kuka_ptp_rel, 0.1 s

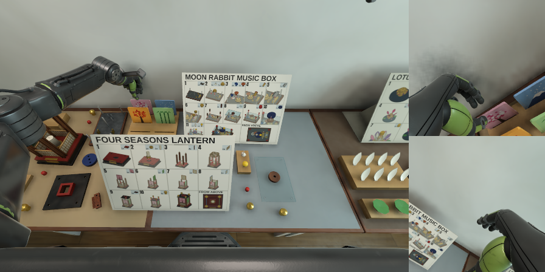R joints 117 49 -74 83 82 -98 32, 530 -290 571, -1 0 -100, 100 0 -1, 96, tips 15 -12 123, 21 106 124, 4 106 125, -13 107 122, -28 104 102. L joints 77 34 -92 51 71 -41 25, 691 295 148, 0 0 -100, -100 2 0, 20, tips 14 -29 125, 24 -64 125, 6 -64 125, -10 -40 66, -21 -39 60. Torso joints 473. Base. Head 0 55. Camera 97 0 681, 57 0 -82, 0 -100 0

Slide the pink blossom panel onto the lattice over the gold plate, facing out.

L: PTP_REL {A1 -0.52, A2 -0.39, A3 0.10, A4 -0.78, A5 0.06, A6 0.51, A7 -0.35}
L: GRIP(20.1)
